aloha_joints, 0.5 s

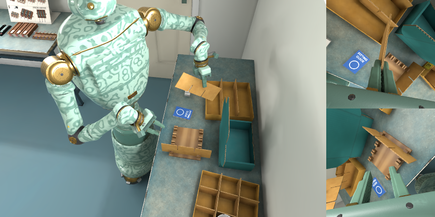R joints 19 19 -35 129 65 -106 -83, 391 -38 231, 40 51 -76, -7 -81 -58, 33. L joints 20 63 -22 135 96 -115 -29, 366 304 247, 28 -5 -96, 86 -44 27, 2. Torso joints 435. Base. Camera 832 -346 1123, -47 36 -81, 68 73 -6
[0.357, 1.097, -0.386, 2.352, 1.682, -1.999, -0.509, 0.02, 0.337, 0.324, -0.609, 2.251, 1.131, -1.852, -1.445, 0.30, 0.435, 0.000, 0.000, 0.000]

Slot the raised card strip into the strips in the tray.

[0.159, 1.232, -0.276, 2.186, 1.269, -1.845, -1.058, 0.00, 0.299, 0.415, -0.781, 2.163, 0.760, -1.493, -1.993, 0.30, 0.435, 0.000, 0.000, 0.000]
